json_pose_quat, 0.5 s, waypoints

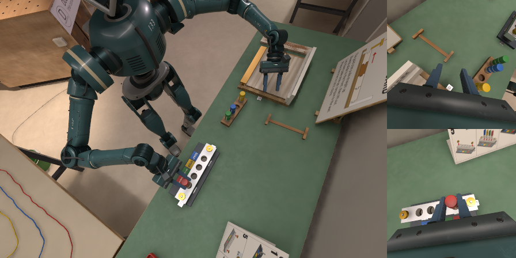R 539 -262 964, 65 14 -75, 21 -98 0, 25. L 546 310 963, 41 -49 -77, -77 -64 -1, 44. Base. Camera 695 -250 1663, -37 23 -90, 73 68 -13
{"right": {"position": [0.539, -0.262, 0.964], "rotation": [0.037, -0.930, -0.100, -0.351], "gripper": 0.025}, "left": {"position": [0.546, 0.310, 0.963], "rotation": [0.141, 0.851, -0.401, 0.309], "gripper": 0.044}, "base": [0.000, 0.000, 0.000]}

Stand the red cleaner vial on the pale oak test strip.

{"right": {"position": [0.540, -0.260, 0.950], "rotation": [0.035, -0.930, -0.100, -0.351], "gripper": 0.016}}
